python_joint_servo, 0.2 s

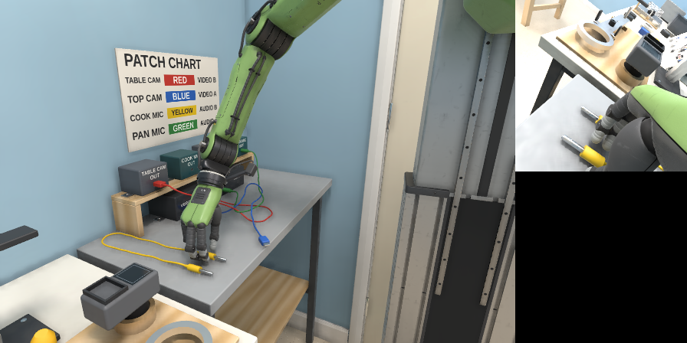R joints -56 54 75 17 54, 119 -510 821, -3 1 -100, 100 1 -3, 27, tips 15 25 124, 24 68 125, 6 68 125, -10 40 66. Torso joints 866. Base. Camera 605 -176 1174, -88 -38 -29, -40 92 -1
arm.servo_j([-0.972, 0.944, 1.301, 0.293, 0.940])
arm.gripper.move(0.027)
arm.move_thumb(0.015, 0.025, 0.124)
arm.move_index(0.024, 0.068, 0.125)
arm.move_middle(0.006, 0.068, 0.125)
arm.move_ring(-0.010, 0.040, 0.066)
torso.move(0.866)
base.move(0.000, 0.000, 0.000)

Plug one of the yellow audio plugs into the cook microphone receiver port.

arm.servo_j([-0.942, 0.909, 1.278, 0.285, 0.926])
arm.move_index(0.023, 0.068, 0.125)
